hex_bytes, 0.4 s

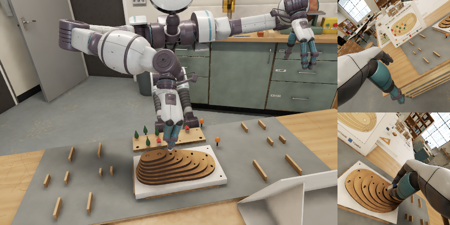R -24 469 603, -17 98 -6, 10 -4 -99, 1, tips 21 43 153, 24 75 155, 9 55 79. L 543 352 989, 0 100 0, -15 0 99, 119, tips 21 14 152, 30 -130 154, 6 -130 154. Base. Camera 1393, -3 51 86, 100 6 0

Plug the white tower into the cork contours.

80480E813804805801FFF800800800800800800800800800800800800800800800000800800800800800800800800800800800800
